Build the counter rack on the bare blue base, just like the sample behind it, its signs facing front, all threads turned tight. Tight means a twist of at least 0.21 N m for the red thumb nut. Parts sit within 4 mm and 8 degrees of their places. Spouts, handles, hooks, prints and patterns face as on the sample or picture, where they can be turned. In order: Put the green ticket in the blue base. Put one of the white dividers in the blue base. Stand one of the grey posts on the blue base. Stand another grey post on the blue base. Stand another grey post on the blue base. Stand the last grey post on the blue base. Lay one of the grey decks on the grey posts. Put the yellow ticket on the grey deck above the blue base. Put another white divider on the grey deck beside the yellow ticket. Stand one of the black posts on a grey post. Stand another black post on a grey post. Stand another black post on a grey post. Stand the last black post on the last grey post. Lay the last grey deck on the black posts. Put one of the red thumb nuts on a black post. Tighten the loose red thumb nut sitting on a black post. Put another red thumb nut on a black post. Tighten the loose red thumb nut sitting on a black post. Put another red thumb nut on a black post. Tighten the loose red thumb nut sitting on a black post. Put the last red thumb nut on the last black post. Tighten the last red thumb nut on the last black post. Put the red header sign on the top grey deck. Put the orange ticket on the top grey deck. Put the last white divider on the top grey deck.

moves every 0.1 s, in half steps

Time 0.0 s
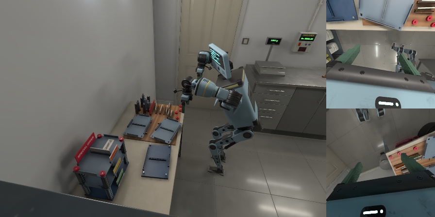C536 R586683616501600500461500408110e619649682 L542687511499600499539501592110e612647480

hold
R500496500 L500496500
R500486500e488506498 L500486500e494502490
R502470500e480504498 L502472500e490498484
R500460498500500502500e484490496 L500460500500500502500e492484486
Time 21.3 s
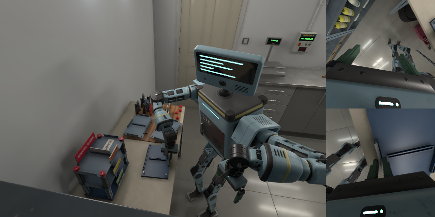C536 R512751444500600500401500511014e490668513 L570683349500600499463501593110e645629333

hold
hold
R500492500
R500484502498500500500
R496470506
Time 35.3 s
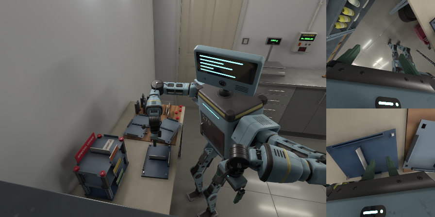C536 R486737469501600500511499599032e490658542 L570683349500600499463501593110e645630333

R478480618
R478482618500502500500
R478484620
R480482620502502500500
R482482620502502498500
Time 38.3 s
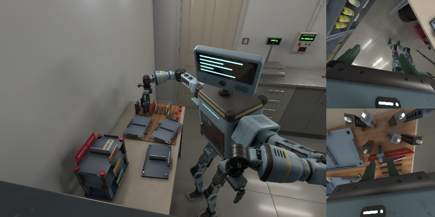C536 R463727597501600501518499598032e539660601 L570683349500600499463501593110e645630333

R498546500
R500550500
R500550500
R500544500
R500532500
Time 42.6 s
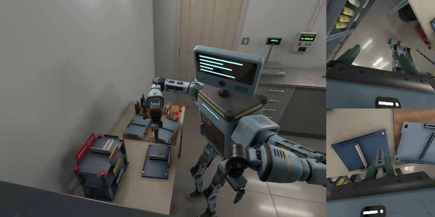C536 R490722469501600500513499599021e492656548 L570683349500600499463501593110e645630333

R530508379e476506382
R532510381500498500500e484508380
R532512381e494510380
R532510381e504510382
R534510383498498500500e512510384
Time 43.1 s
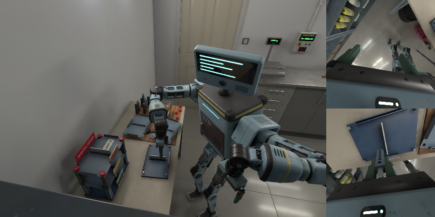C536 R498725436501600501512499599021e489658515 L570683349500600499463501593110e645629333

R534516391
R528520402
R521520422
R517524446
R508520470
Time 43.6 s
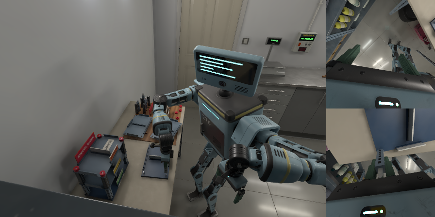C536 R505731414501600501512499599021e495662491 L570683349500600499463501593110e645630333

R502516486
hold
R500502500
hold
R500500500
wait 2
R500502500
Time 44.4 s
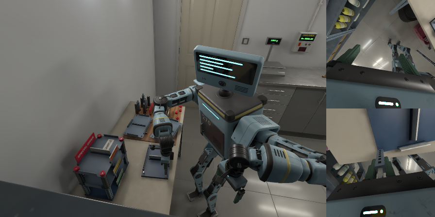C536 R505732413501600500512500599021e496664489 L570683349500600499462501593110e645630333

R500504502
R498508502
R498510502500500502500
R500510500
R500508500
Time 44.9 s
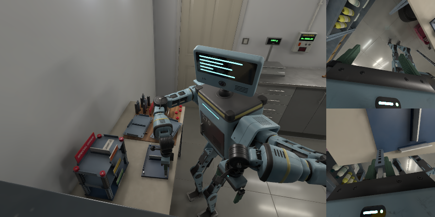C536 R505735413500600500512500599021e496665489 L570683349500600499462501593110e645630333

R500508500
R500510500
R500510500
R500510500
R500510500
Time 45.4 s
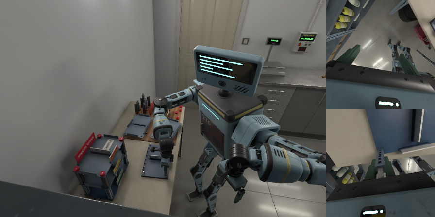C536 R505737413500600500512500599021e496666489 L570683349500600499462501593110e645630333

R500510500
R500508500
R500508500
R500510500
R500510500
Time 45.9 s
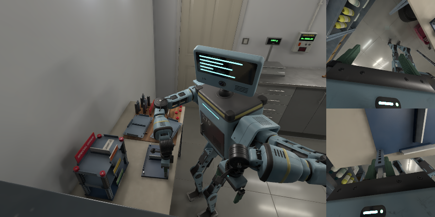C536 R505740413500600500512500599021e496668488 L570683349500600499463501593110e645630333

R500506500
hold
hold
R500500500
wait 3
R500500500500500500511
hold
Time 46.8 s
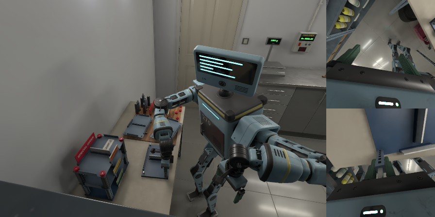C536 R505740413500600500512500599022e496668488 L570683349500600499462501593110e645630333

hold
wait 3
R500492500
R500482500
R500460500
R500440500
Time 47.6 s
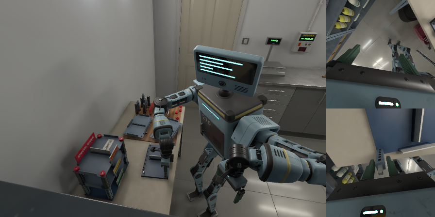C536 R505736413500600500511500599032e496665489 L570683349500600499463501593110e645630333

R498432502
R496436510
R491444532
R483454558
R471468586500504500500
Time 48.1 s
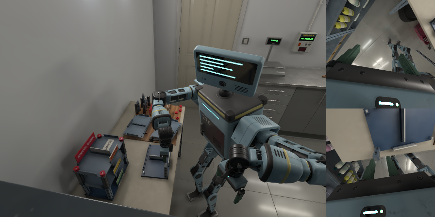C536 R503719420500600500512500599032e493656497 L570683349500600499462501593110e645630333

R466482607500508498500
R464492615500512498500
R464500617500512500500
R466502617502512500500e500494616
R468502619502512500500e508494616
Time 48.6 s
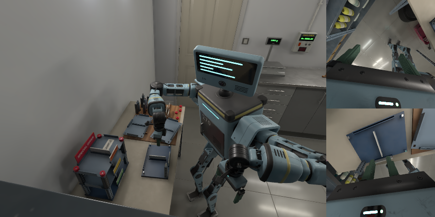C536 R493717451501600500522500598032e488655528 L570683349500600499463501593110e645630333

R468502619502512500500e518498618
R470506621502512498500e526504616
R470500619500512500500e536500613
R472504620500512500500e544504609
R472502618502510500500
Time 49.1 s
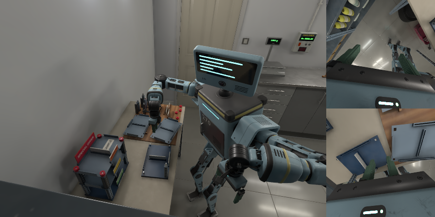C536 R485717484501600499533500594032e497655560 L570683349500600499462501593110e645630333

R474504620502512500500
R474502620500512500500
R474502620500512500500
R474502620502512500500
R474502620502512500500
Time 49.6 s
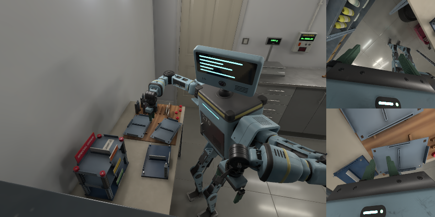C536 R478718517501600500543500590032e515658585 L570683349500600499462501593110e645630333

R474502618502512500500
R474502618500512500500
R474502620500512500500
R474504620502512500500
R472502618502512500500
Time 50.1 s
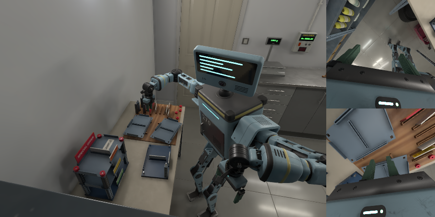C536 R470719550501600500553500585032e531659597 L570683349500600499462501593110e645630333

R472502618500512500500
R472502620500512500500
R470502619502512500500
R470504619502512500500
R470504617500510500500
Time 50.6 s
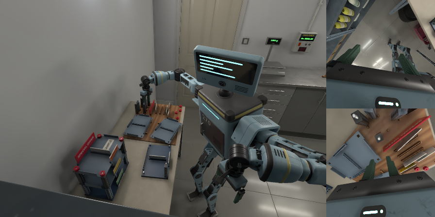C536 R463719580502600500561499579032e537659599 L570683349500600499462501593110e645630333

R472504612500508500500
R472506604502508502500
R475508584
R483510562
R489510538
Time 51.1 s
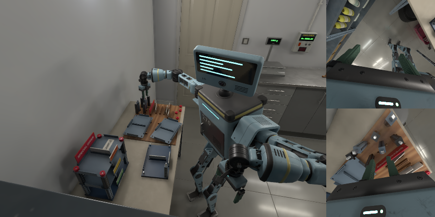C536 R456721608501600500566499575032e531660597 L570683349500600499462501593110e645630333

R492508520
R496506508
hold
hold
hold
hold
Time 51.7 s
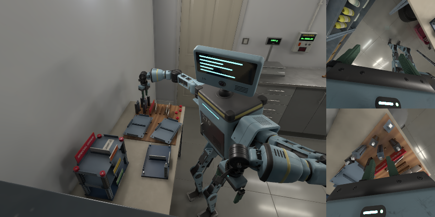C536 R455722612501600501566499575032e530660596 L570683349500600499462501593110e645630333

R500506500
R500516500500498500500
R500528498
R500536498
R500544500
